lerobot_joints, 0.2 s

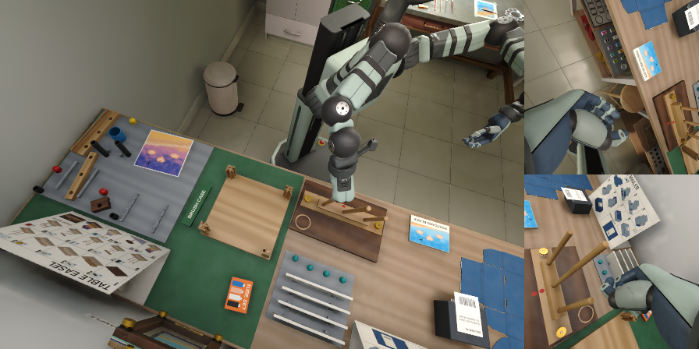R joints 162 -11 -71 112 -57 -38 11, 366 -402 294, -15 22 -96, 88 -43 -23, 0, tips 29 55 86, 17 35 53, 4 33 54, -8 32 49. L joints 129 50 64 94 55 -52 33, 475 142 243, -32 -91 -27, -39 -14 91, 20, tips 12 -23 105, 18 -55 105, 3 -55 105, -10 -56 102. Torso joints 649. Base. Camera 433 -748 962, -33 26 -91, 57 82 3
{"right_j1.pos": 161.7, "right_j2.pos": -10.9, "right_j3.pos": -70.7, "right_j4.pos": 112.4, "right_j5.pos": -56.6, "right_j6.pos": -37.8, "right_j7.pos": 11.5, "right_grip.pos": 0, "right_thumb_x.pos": 29.1, "right_thumb_y.pos": 54.5, "right_thumb_z.pos": 85.5, "right_index_x.pos": 16.8, "right_index_y.pos": 35.1, "right_index_z.pos": 53.4, "right_middle_x.pos": 4.4, "right_middle_y.pos": 33.5, "right_middle_z.pos": 53.5, "right_ring_x.pos": -7.9, "right_ring_y.pos": 31.7, "right_ring_z.pos": 49.3, "left_j1.pos": 129.3, "left_j2.pos": 49.6, "left_j3.pos": 63.8, "left_j4.pos": 94.4, "left_j5.pos": 55.3, "left_j6.pos": -51.9, "left_j7.pos": 32.6, "left_grip.pos": 24, "left_thumb_x.pos": 12.4, "left_thumb_y.pos": -23.2, "left_thumb_z.pos": 104.5, "left_index_x.pos": 17.6, "left_index_y.pos": -55.4, "left_index_z.pos": 105.1, "left_middle_x.pos": 3.5, "left_middle_y.pos": -55.4, "left_middle_z.pos": 104.8, "left_ring_x.pos": -10.4, "left_ring_y.pos": -55.9, "left_ring_z.pos": 102.2, "t1.pos": 649.0, "forward.pos": 0.0, "left.pos": 0.0, "turn_left.pos": 0.0}

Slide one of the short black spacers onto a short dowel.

{"right_j1.pos": 161.9, "right_j2.pos": -10.5, "right_j3.pos": -71.2, "right_j4.pos": 112.5, "right_j5.pos": -56.7, "right_j6.pos": -37.9, "right_j7.pos": 10.8, "right_grip.pos": 0, "right_thumb_x.pos": 28.9, "right_thumb_y.pos": 54.9, "right_thumb_z.pos": 85.3, "right_index_x.pos": 16.7, "right_index_y.pos": 35.0, "right_index_z.pos": 53.4, "right_middle_x.pos": 4.4, "right_middle_y.pos": 34.3, "right_middle_z.pos": 54.0, "right_ring_x.pos": -7.9, "right_ring_y.pos": 31.7, "right_ring_z.pos": 49.3, "left_j1.pos": 129.6, "left_j2.pos": 49.8, "left_j3.pos": 64.2, "left_j4.pos": 95.3, "left_j5.pos": 55.4, "left_j6.pos": -51.4, "left_j7.pos": 33.3, "left_grip.pos": 24, "left_thumb_x.pos": 12.3, "left_thumb_y.pos": -23.2, "left_thumb_z.pos": 104.5, "left_index_x.pos": 17.6, "left_index_y.pos": -55.6, "left_index_z.pos": 105.1, "left_middle_x.pos": 3.5, "left_middle_y.pos": -54.7, "left_middle_z.pos": 104.9, "left_ring_x.pos": -10.5, "left_ring_y.pos": -55.7, "left_ring_z.pos": 102.2, "t1.pos": 649.0, "forward.pos": -12.8, "left.pos": -13.9, "turn_left.pos": 0.0}
